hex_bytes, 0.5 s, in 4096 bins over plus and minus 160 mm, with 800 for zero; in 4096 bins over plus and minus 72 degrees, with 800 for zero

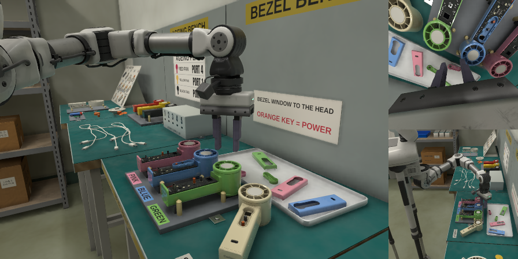R 68 191 574, 0 100 0, -92 0 40, 32. Base. Camera 290, -1 26 97, 100 4 0

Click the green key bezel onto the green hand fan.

600433A307FF80B486B66800800800
